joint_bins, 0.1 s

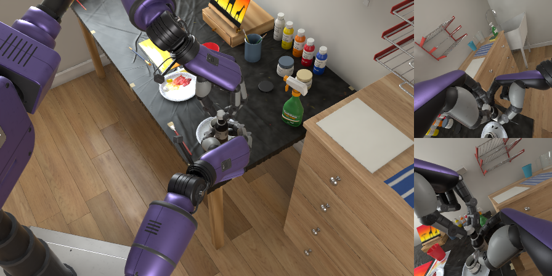R joints 71 -3 -80 79 50 -29 87, 671 462 204, -33 82 -47, 93 38 0, 39, tips 26 49 217, 41 113 219, 11 114 219, -17 75 98, -39 73 89. L joints -28 112 39 128 74 -64 67, 666 468 302, 0 0 -100, -99 -11 0, 20, tips 26 -58 218, 42 -103 220, 10 -105 219, -18 -75 98, -39 -73 89. Torso joints 404. Camera 865 -407 1339, -17 58 -80, 97 22 -5

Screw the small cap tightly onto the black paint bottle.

128 128 128 128 128 128 128 36 128 128 128 128 128 128 128 128 128 128 128 128 128 128 128 128 128 128 128 128 128 128 8 128 128 128 128 128 128 128 128 128 128 128 128 128 128 128 128
